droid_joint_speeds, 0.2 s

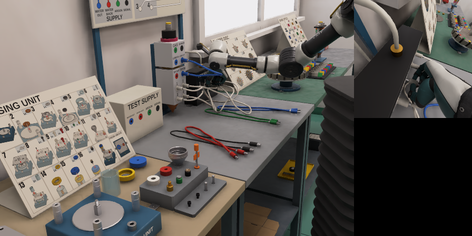R joints 29 39 64 4 -89 121, 456 -650 72, 40 -8 -91, -62 -76 -20, 1, tips 16 35 105, 18 58 107, 6 45 63, -10 43 56, -22 41 51. Torso joints 335. Base. Camera 724 1053 548, -6 -94 -34, -100 8 -4

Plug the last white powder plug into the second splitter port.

[-0.03, 0.01, 0.09, 0.02, -0.06, 0.01, 1.00, 0.000, 0.000, 0.000, 0.000, 0.000, 0.000, 0.000, 0.000, 0.000, 0.000, 0.000, 0.000, 0.000, 0.000, 0.000, 0.000, 0.000, 0.000, 0.00]
